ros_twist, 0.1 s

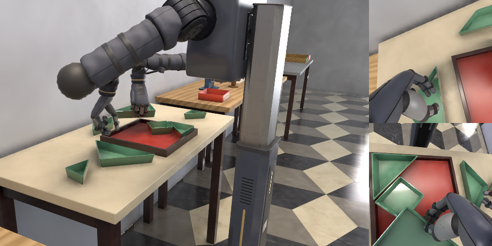R 435 -78 100, 38 -30 -87, -68 55 -48, 1, tips 15 37 124, 23 53 125, 6 52 126, -10 43 56, -22 41 51. L 396 151 94, -41 -23 -88, -76 -44 47, 20, tips 15 -29 124, 24 -63 125, 7 -64 125, -10 -41 66, -21 -39 59. Base. Camera -399 1044 491, 46 -84 -29, -87 -49 4

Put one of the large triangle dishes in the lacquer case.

right_twist: {linear: {x: -0.047, y: 0.163, z: -0.029}, angular: {x: 0.01, y: 0.00, z: -0.04}}
right_gripper: {position: 0.000}
right_thumb: {thumb_x: 0.000, thumb_y: 0.000, thumb_z: 0.000}
right_index: {index_x: 0.000, index_y: 0.000, index_z: 0.000}
right_middle: {middle_x: 0.000, middle_y: 0.000, middle_z: 0.000}
right_ring: {ring_x: 0.000, ring_y: 0.000, ring_z: 0.000}
right_little: {little_x: 0.000, little_y: 0.000, little_z: 0.000}
left_twist: {linear: {x: -0.009, y: 0.171, z: -0.019}, angular: {x: -0.01, y: -0.01, z: 0.68}}
left_gripper: {position: 0.019}
left_thumb: {thumb_x: 0.000, thumb_y: 0.000, thumb_z: 0.000}
left_index: {index_x: 0.000, index_y: 0.000, index_z: 0.000}
left_middle: {middle_x: 0.000, middle_y: 0.000, middle_z: 0.000}
left_ring: {ring_x: 0.000, ring_y: 0.000, ring_z: 0.000}
left_little: {little_x: 0.000, little_y: 0.000, little_z: 0.000}
cmd_vel: {linear: {x: 0.000, y: 0.000}, angular: {z: 0.00}}
